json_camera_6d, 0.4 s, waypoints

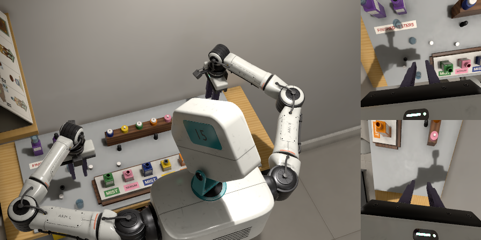R 121 -79 2027, -7 60 80, -35 -77 54, 40. L -368 196 1855, -6 59 80, 94 -24 26, 31. Base. Camera 1728, 7 -59 -80
{"right": {"position": [0.121, -0.079, 2.027], "rotation": [-0.936, 0.242, -0.257, -0.347, -0.765, 0.542], "gripper": 0.040}, "left": {"position": [-0.368, 0.196, 1.855], "rotation": [-0.348, -0.767, 0.540, 0.935, -0.245, 0.255], "gripper": 0.031}, "base": [0.000, 0.000, 0.000]}

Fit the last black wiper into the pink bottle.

{"right": {"position": [0.121, -0.079, 2.026], "rotation": [-0.936, 0.242, -0.257, -0.347, -0.765, 0.542], "gripper": 0.040}, "left": {"position": [-0.434, 0.229, 1.874], "rotation": [-0.348, -0.768, 0.537, 0.935, -0.243, 0.259], "gripper": 0.031}, "base": [0.000, 0.000, 0.000]}
